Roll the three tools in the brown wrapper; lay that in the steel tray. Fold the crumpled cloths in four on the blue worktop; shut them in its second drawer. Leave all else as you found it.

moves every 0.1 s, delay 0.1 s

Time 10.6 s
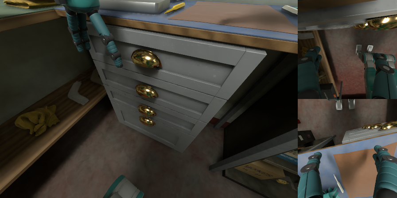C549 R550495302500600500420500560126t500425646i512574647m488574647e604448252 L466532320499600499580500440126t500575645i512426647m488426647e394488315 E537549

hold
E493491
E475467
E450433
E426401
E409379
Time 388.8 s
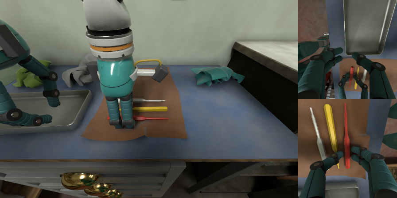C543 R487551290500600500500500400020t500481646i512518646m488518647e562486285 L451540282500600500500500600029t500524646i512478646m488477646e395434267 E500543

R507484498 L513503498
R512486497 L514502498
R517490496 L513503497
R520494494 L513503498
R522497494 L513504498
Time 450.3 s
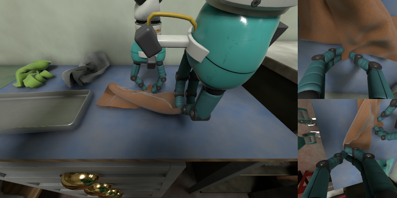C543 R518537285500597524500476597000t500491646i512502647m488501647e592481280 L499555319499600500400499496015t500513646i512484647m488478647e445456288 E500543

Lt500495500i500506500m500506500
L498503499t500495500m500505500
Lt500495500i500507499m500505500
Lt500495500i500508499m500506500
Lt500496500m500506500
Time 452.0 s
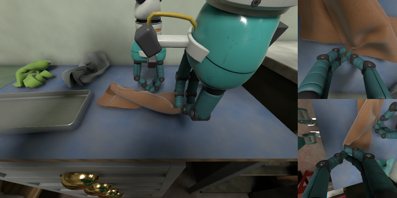C543 R518537285500597524500476597000t500491646i512502647m488501647e592481280 L499555319499600500400499495000t500501645i512491648m488496647e445456288 E500543

Lm500519489
L497504500t500480486m500514492
L498500501t500484489i500511494
L498500500
L498501500
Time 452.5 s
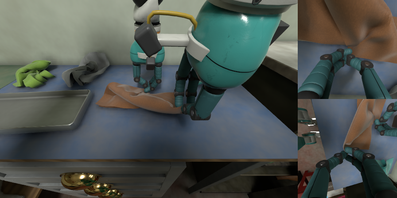C543 R518536285500597524500476597000t500491646i512502647m488501647e592480280 L498555319498600500400498496000t500492641i512503643m488504644e444456288 E500543

L498501500t500486490
L498501500i500512493
hold
L499501500
hold
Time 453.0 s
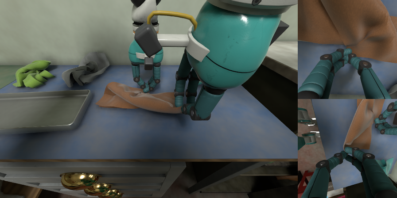C543 R518537285500597524500476597000t500491646i512502647m488501647e592480280 L498556319498600500400498496000t500492641i512503643m488504644e444456288 E500543

hold
hold
hold
hold
hold
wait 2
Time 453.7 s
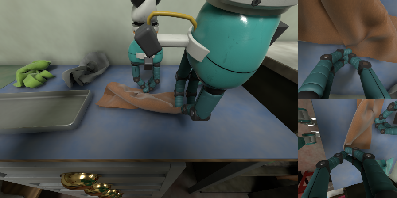C543 R518537285500597524500476597000t500491646i512502647m488501647e592480280 L497556319498600500400498496000t500492641i512503643m488504644e444456288 E500543

hold
hold
hold
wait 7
L499499500
L499497499
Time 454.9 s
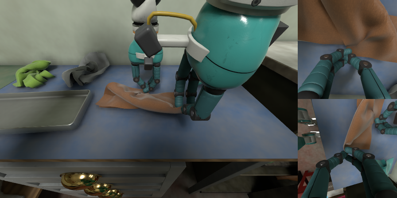C543 R518537285500597524500476597000t500491646i512502647m488501647e592480280 L497556319498600500400498496000t500492641i512503643m488504644e444456288 E500543

L499494499
L499491499
L499491498
L498492498
L498492497
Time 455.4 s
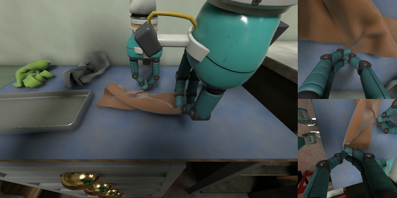C543 R518537285500597524500476597000t500491646i512502647m488501647e592480280 L497552318498600500400498496000t500492641i512503643m488504644e442454288 E500543

L498491497e498490498
L498493498t500513505i500493504m500492503
L498496499
hold
L500499500i500494502
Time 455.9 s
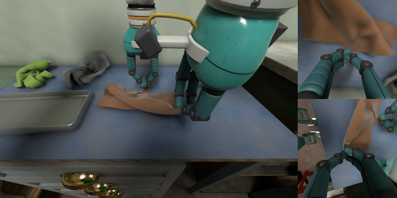C543 R518537285500597524500476597000t500491646i512502647m488501647e592481280 L496549317498600500400498496000t500495642i512502644m488502644e441450287 E500543

Lt500510503i500493502m500493502
L500500500t500511504
Lt500511504i500492503m500492503
Li500491504m500491504
Li500490504m500490504
Lt500510503
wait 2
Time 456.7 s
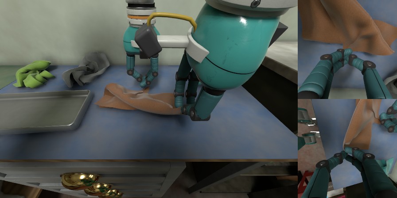C543 R518537285500597524500476597000t500491646i512502647m488501647e592481279 L496549317498600500400498496000t500497640i512504642m488505642e441450287 E500543

Lt500508503i500490505m500490505
hold
Lt500511503i500487505m500487505
Lt500522504i500477506m500476506
Lt500532505i500467507m500467507
Lt500533505i500462507m500461508
Lt500529504i500473503m500470505
Lt500512500m500487500
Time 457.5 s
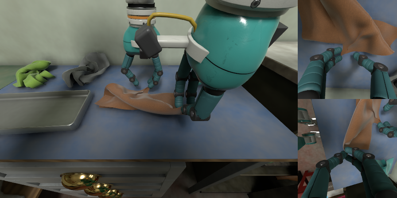C543 R518537285500597524500476597000t500491646i512502647m488501647e592481279 L496549317498600500400498496042t500530644i512471649m488471649e441450287 E500543

Lt500504500i500497499m500496499
Li500500499m500500499
Lt500499500i500501499
Lm500501499
Lt500499501i500501500
Lt500499501i500501500m500501500
Lt500499501m500501500
Lt500499500
Lt500499500
hold
Lt500499500i500501499
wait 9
L500501500t500504500i500495500m500496499
L499503500500501500500t500505500
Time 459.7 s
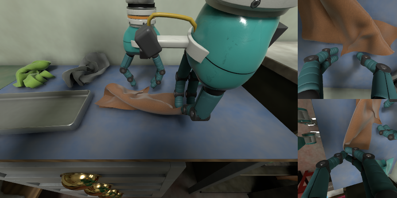C543 R518537285500597524500476597000t500491646i512502647m488501647e592481279 L496549317498600500400498496045t500531645i512470646m488469647e441450287 E500543

L499506500500502499500m500496500
L498508499500503499500m500498500
L498509499500503499500
L499508500500502499500
L500508500
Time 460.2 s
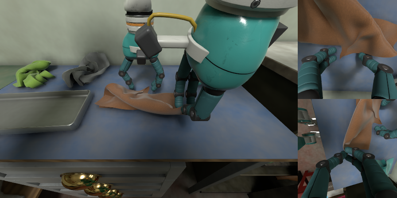C543 R518537285500597524500476597000t500491646i512502647m488501647e592481279 L495552317499600500400499499054t500536645i512466646m488465646e440452287 E500543

L500508500
L500507500
L500504500
L500502500
hold
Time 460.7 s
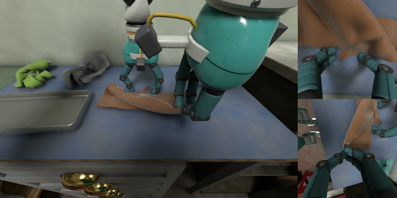C543 R518537285500597524500476597000t500491646i512502647m488501647e592480279 L495555317500600500400500500054t500536645i512466646m488465646e440455288 E500543

hold
hold
Li500499501
hold
hold
Lt500499501
